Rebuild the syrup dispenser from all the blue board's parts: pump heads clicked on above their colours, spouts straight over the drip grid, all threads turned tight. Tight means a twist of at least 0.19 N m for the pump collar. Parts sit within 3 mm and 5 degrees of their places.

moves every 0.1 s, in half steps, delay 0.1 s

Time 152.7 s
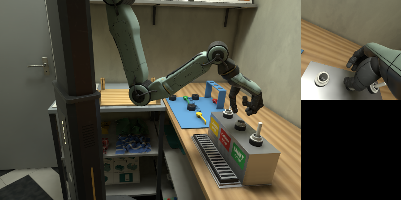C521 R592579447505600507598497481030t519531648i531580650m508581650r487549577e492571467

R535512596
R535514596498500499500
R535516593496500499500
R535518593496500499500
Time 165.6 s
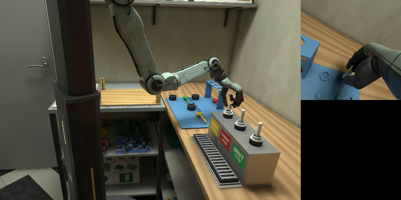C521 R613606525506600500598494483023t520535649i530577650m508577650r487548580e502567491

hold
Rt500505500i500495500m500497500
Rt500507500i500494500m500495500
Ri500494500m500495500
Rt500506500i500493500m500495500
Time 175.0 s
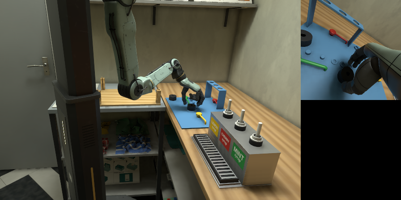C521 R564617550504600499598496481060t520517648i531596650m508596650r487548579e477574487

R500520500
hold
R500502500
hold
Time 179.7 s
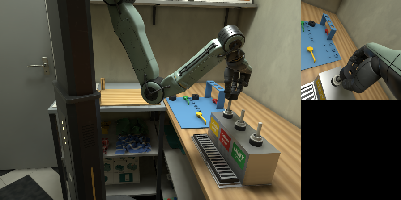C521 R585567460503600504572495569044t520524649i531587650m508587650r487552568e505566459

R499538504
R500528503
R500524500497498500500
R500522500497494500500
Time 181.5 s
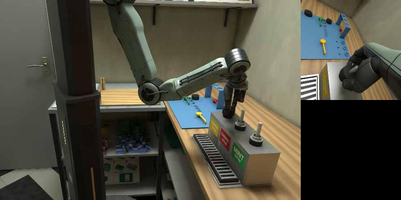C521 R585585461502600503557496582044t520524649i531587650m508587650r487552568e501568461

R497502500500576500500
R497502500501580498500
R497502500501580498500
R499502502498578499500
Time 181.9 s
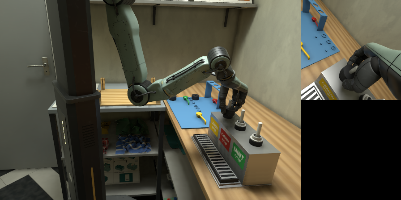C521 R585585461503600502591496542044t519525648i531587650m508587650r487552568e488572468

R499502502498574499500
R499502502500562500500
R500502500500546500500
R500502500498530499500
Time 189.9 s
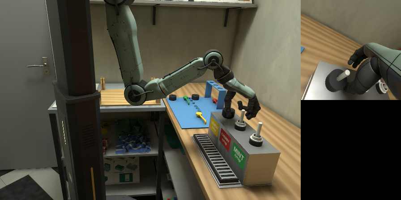C521 R592587452505600499597495477058t513517648i531593650m508594650r487549580e485573472

R478500526t508499500
R478500533t507501501
R481500536t505503501
R488500524t500504500
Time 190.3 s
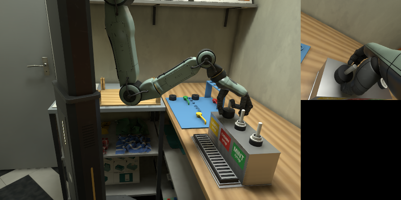C521 R587587458505600499597494477061t521514649i531593650m508594650r487549580e479574474

Rt497504500
hold
hold
Rt499501500i500499501m500498500
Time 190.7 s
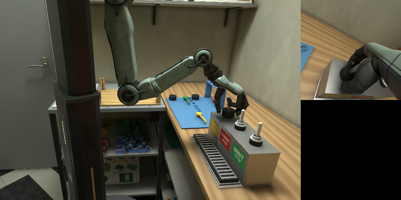C521 R585587461505600499597495477057t520518649i531593650m508594650r487549580e477574474

R500500503500502500500t500504500i500495501m500494500
R499500502500504500500t500505500i500495500
R500500500500508500500t500505500i500494500m500494500
R500500500500524500500t500505500m500499500
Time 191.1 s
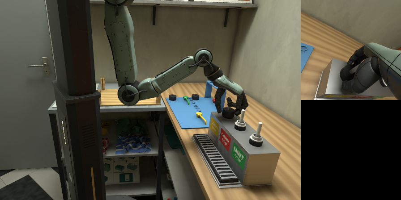C521 R585587461505600499597495475050t520521649i531590650m508590650r487549580e477574474

R500500500500544500500t500500499i500499500m500499500
R500500500500558500500t500507499i499496499m500496499r500500499
R502500501500568500500t501514497i499493498m499492497r500500496
R502500501499576502500t502520497i499490498m499490497
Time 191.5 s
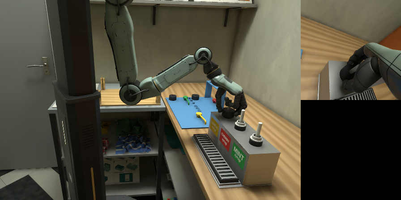C521 R585587461505600498585495447047t520523649i531589650m508589650r487549580e479574475

R502500501499580502500t502519496r500500496
R502498501500570500500t502519496i499490498m500490497r500500497
R502498501500554500500r500500497
R501498498499532502500r500500497
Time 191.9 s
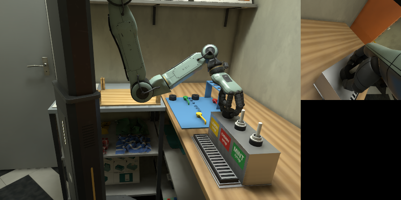C521 R585588461503600496543495410044t519525648i531588650m508587650r487549575e491572479

R501498498499512502500r500501497
hold
R500498500r500501497
Rt502518497m500491498r500501497
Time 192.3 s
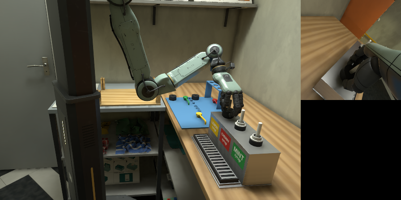C521 R585588461502600495529494404044t519524648i531587650m508587650r487550571e495571480

Rt501509499i499495499m500496499r500500499
Rt500499500i500501500m499500500r500499502
R500498500500498500500m500501500
R500498500500496500500i500501500
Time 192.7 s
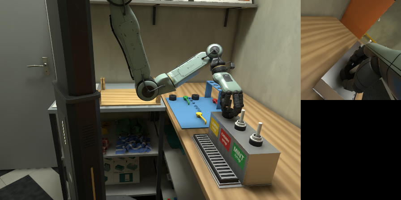C521 R585588461502600495529495405045t519523649i531588650m508588650r487550570e495571480

R500500500500480500500t500499500i500501500m501501500
R498500499500460500500i500502500m500502500
R497498500500442500500t500496500i500504500m500504500
R497500500500428500500
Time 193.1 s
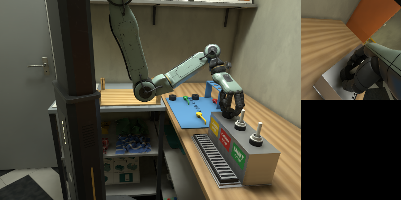C521 R586587461502600495540495409048t519522649i531589650m508589650r487549571e491572479

R496500499500422500500t500498500r500500501
R497500497501424498500r500500504
R498500499501428498500r500499506
R500500500501430498500r500499506
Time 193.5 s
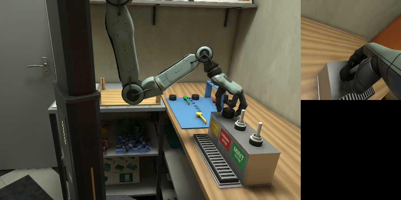C521 R585587461504600497586495448055t519519649i531593650m508593650r487549573e480574475

R500500500501430498500r500500504
R498500499501430498500
R500500497500430500500i499500500r500500501
R500500497500430500500r500500501
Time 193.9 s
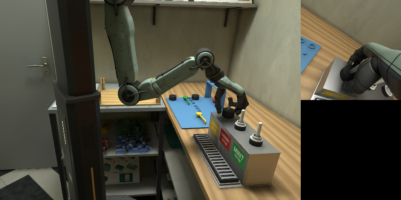C521 R585587461505600500600495500055t519519649i531593650m508593650r487548579e479574473

R501500498502426501500
R501500498502422501500
R501500498502432501500
R500500497502448501500
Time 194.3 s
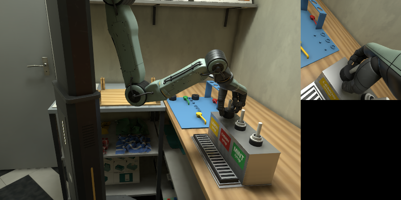C521 R585587461505600502584495554055t519519649i530593650m508593650r487548580e489572467

R500498500502470501500
R499498502
hold
hold
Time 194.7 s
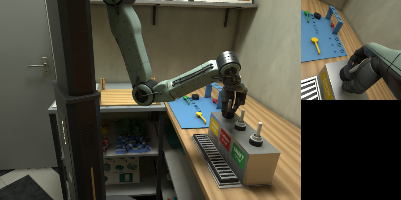C521 R585587461504600503568495573055t519519649i530593650m508593650r487548580e495570463

Rt500501500i500499500m500498500
R500502500500502500500t500505500i500496500m500495500
R500502500500504500500i500495500m500495500
R500500500500508500500t500505500i500495500m500494500
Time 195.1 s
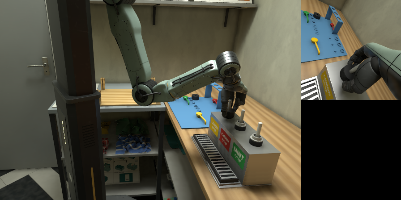C521 R585587461504600503569495572050t519521649i530591650m508590650r487548580e495570464

R500498500500526500500t500504500i501500500m500500499
R500500500500548500500t501500500i500499500m500499499
R497500500500564500500t501507499i500497500m500496499r500500499
R497498503500574500500t502514497i499492498m500492498r500500496
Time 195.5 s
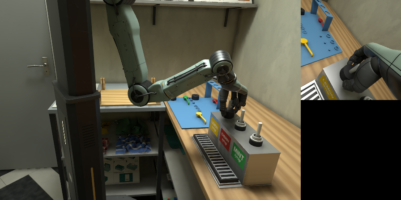C521 R585587461504600503582495557047t519523649i531590650m508589650r487548580e490572466

R497500503498574499500t502519496i499490498m500489497
R499500502498572499500r500500496
R500498503498572499500t504518496i498490498m499489497r500500497
R500498500498570499500t506518497r500500497
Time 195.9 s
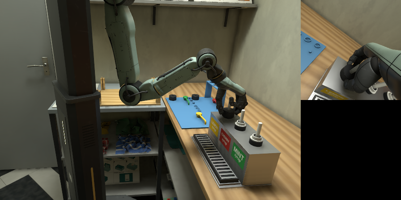C521 R585588461504600500600496498043t516525648i532587650m509589650r487549575e480574472

R500498500498570499500t509518497m499488497r500500497
R500498500498572499500t512518497r500501497
R500498503500574500500
R502498507500568500500t516518497i498490498m500492498r500501497
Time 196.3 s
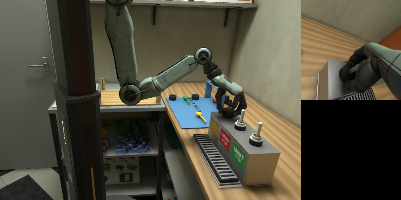C521 R585588460504600497585495447041t511526647i531588649m508585649r487549571e478574475

R504498511500556500500
R507498511500540500500t520517497i498489498m500496499r500501497
R510498513t512515498i499491499m500496499
hold
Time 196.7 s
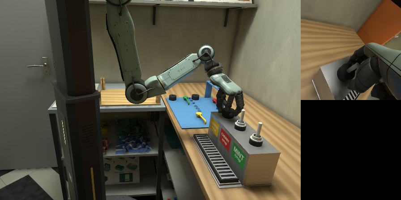C521 R584588460504600496561494421036t509529647i531587650m508581648r487550568e484573477

Rr499501499
hold
Rt506508499i499495499m500498499r500501500
R511498512t501501500i500499500m500499500r501499501
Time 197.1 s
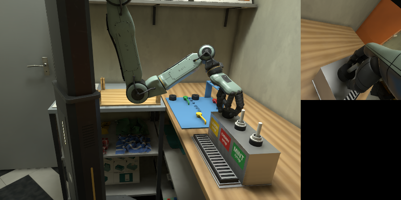C521 R584587460503600495560494420037t509529647i531588650m508582649r486551567e485573477

R510496510t501499500i500501500m500501500
R510496510r500499500
R508486509502500501500t502500500i500501500m501500500
R505464507t502500500i500501500m501500499
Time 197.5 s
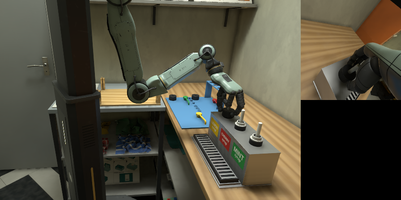C521 R585587461503600496560494420042t507526647i531589650m507586650r487550568e486573478

R509452518t502497500i500505500m500501499
R519456544500498500500t506492501i500508500m500508499r500499505
R525470570500496500500t508491502m500510501r500499506
R531484588500496503500t508493501r500499506
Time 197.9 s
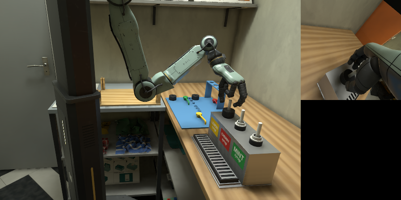C521 R588577467504600496560494420052t511521648i531595650m508590649r487550570e493571479

R534492598500496503500t505497501i499500500r500499507
R531498601500494500500t503499500i500498500r500499506
R527500600501494498500m500501500
R521502600503494500500i500499500r500500502
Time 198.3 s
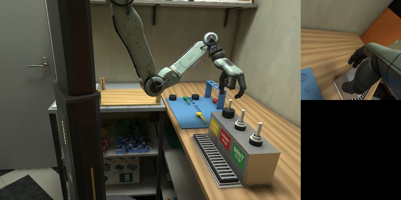C521 R595576489503600495563494422060t518517649i531596650m508595650r487548578e502568487

R519506600502494501500t501500500r500500501
R514508602502492501500
R512508603501492498500
R508510604501494498500
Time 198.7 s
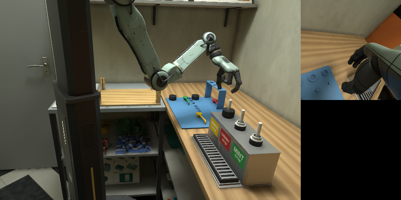C521 R598577512503600495566495425060t519517649i531596650m508596650r487548579e507564497

R502512602503494500500
R497514601503492500500
R494516601502492501500
R490518600500492500500
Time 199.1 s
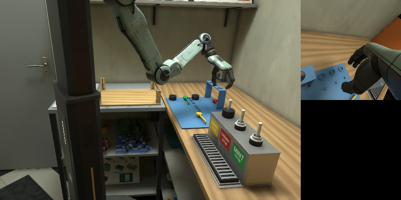C521 R599581535504600496570495429060t519517649i531596650m508596650r487548579e509560507

R484518601501492498500
R480522600503492500500
R477524598503494500500
R474526595503494500500
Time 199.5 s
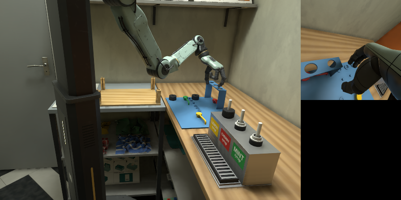C521 R595585557504600496574494433060t519517649i531596650m508596650r487548579e509556517

R472530594502494501500
R468532593500494500500
R465538590501494498500
R463544586503494500500
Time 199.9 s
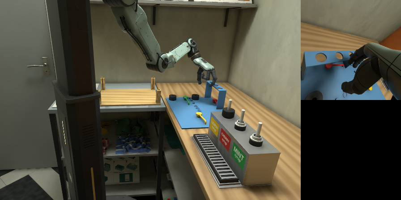C521 R588592578504600496576494436060t519517649i531596650m508596650r487548579e508550528

R465550575502494501500
R472554560
R479552542503496500500
R488544524
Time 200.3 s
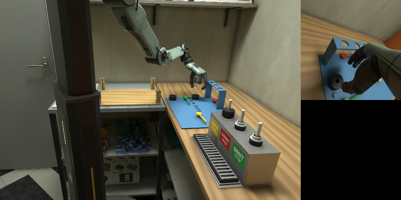C521 R581604594504600496579494438060t519517649i531596650m508596650r487548579e507543538

R495532509
R499514502
hold
hold
